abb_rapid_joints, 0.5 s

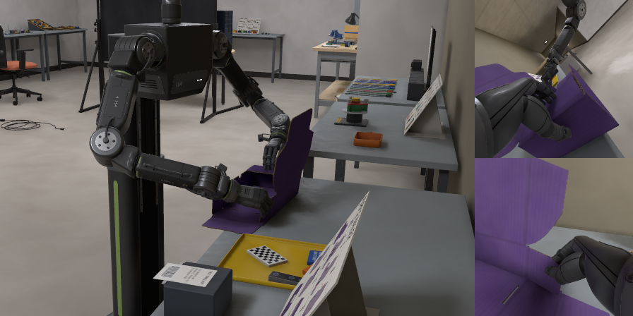R joints 5 39 -30 92 84 -21 -10, 494 -152 870, 13 66 -74, 95 12 28, 0, tips 16 35 103, 18 45 106, 7 42 104, -10 37 101, -24 40 91. L joints 1 52 -35 110 105 -38 -80, 364 124 896, 16 -43 -89, -17 87 -46, 58, tips 13 -4 105, 18 -75 106, 3 -74 106, -10 -76 102, -23 -77 91. Torso joints 832. Base. Camera 1200 -1564 1458, -48 84 -27, 87 50 2
T_ROB_R: MoveAbsJ [5.2,38.7,-29.6,92.2,84.2,-20.7,-9.9], vmax, fine, tool0;
T_ROB_R: g_MoveTo 0.0;
T_ROB_R: Set_thumb [15.9,35.1,103.3];
T_ROB_R: Set_index [17.6,45.3,106.2];
T_ROB_R: Set_middle [6.7,41.8,104.1];
T_ROB_R: Set_ring [-9.7,37.1,100.8];
T_ROB_R: Set_little [-23.6,40.1,91.2];
T_ROB_L: MoveAbsJ [0.5,52.3,-34.7,110.0,105.1,-37.8,-79.7], vmax, fine, tool0;
T_ROB_L: g_MoveTo 57.9;
T_ROB_L: Set_thumb [12.8,-4.1,104.8];
T_ROB_L: Set_index [17.7,-75.1,105.7];
T_ROB_L: Set_middle [3.4,-74.1,105.6];
T_ROB_L: Set_ring [-10.4,-75.7,102.0];
T_ROB_L: Set_little [-22.9,-76.7,91.1];
Set_torso [832.2];
Set_base [0.0,0.0,0.0];

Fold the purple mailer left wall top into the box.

T_ROB_R: MoveAbsJ [-0.2,34.5,-23.7,91.4,98.7,-19.5,-33.7], vmax, fine, tool0;
T_ROB_R: Set_thumb [14.9,67.1,82.3];
T_ROB_R: Set_index [15.4,18.2,91.3];
T_ROB_R: Set_middle [4.1,33.4,99.5];
T_ROB_R: Set_ring [-9.4,35.8,100.1];
T_ROB_R: Set_little [-23.5,40.1,91.2];
T_ROB_L: MoveAbsJ [0.7,52.2,-34.9,109.9,104.8,-37.8,-79.4], vmax, fine, tool0;
T_ROB_L: g_MoveTo 57.7;
T_ROB_L: Set_thumb [12.9,-4.0,104.8];
T_ROB_L: Set_index [17.7,-74.8,105.7];
T_ROB_L: Set_middle [3.4,-75.1,105.5];
T_ROB_L: Set_ring [-10.4,-75.5,102.0];
T_ROB_L: Set_little [-22.9,-77.1,91.3];
